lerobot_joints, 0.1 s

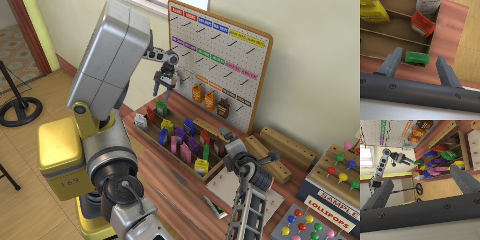R joints 74 73 -67 122 -56 45 -152, 405 -126 355, 23 85 -47, 26 -52 -81, 110. L joints 94 69 -118 77 110 -88 -152, 359 448 129, -39 -17 -90, -42 91 1, 66. Torso joints 480. Base. Camera 62 -569 1002, 26 66 -70, 92 -38 -1
{"right_j1.pos": 73.7, "right_j2.pos": 73.2, "right_j3.pos": -67.3, "right_j4.pos": 122.2, "right_j5.pos": -55.8, "right_j6.pos": 44.7, "right_j7.pos": -152.1, "right_grip.pos": 100, "left_j1.pos": 93.6, "left_j2.pos": 68.7, "left_j3.pos": -118.2, "left_j4.pos": 76.9, "left_j5.pos": 109.8, "left_j6.pos": -88.3, "left_j7.pos": -151.8, "left_grip.pos": 60, "t1.pos": 479.8, "forward.pos": 0.0, "left.pos": 0.0, "turn_left.pos": 0.0}

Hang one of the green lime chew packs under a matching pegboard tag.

{"right_j1.pos": 73.7, "right_j2.pos": 73.1, "right_j3.pos": -67.3, "right_j4.pos": 122.2, "right_j5.pos": -55.7, "right_j6.pos": 44.8, "right_j7.pos": -152.1, "right_grip.pos": 100, "left_j1.pos": 92.7, "left_j2.pos": 68.7, "left_j3.pos": -118.1, "left_j4.pos": 76.2, "left_j5.pos": 110.5, "left_j6.pos": -87.2, "left_j7.pos": -151.2, "left_grip.pos": 60, "t1.pos": 479.7, "forward.pos": -0.2, "left.pos": 0.0, "turn_left.pos": 0.0}
